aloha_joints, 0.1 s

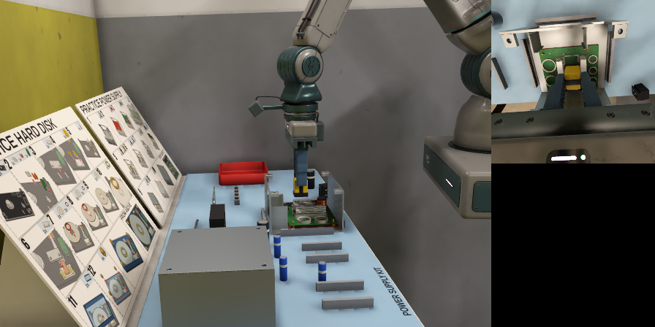R joints -3 30 18 122 -19 31 25, 459 135 102, 0 -1 -100, 18 -98 1, 22. Torso joints 548. Base. Camera 422 1097 369, 15 -96 -24, -99 -14 -3
[-0.056, 0.529, 0.322, 2.126, -0.330, 0.533, 0.438, 0.20, 0.548, 0.000, 0.000, 0.000]

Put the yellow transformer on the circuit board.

[-0.071, 0.579, 0.313, 2.132, -0.375, 0.480, 0.495, 0.00, 0.547, 0.000, 0.000, 0.000]
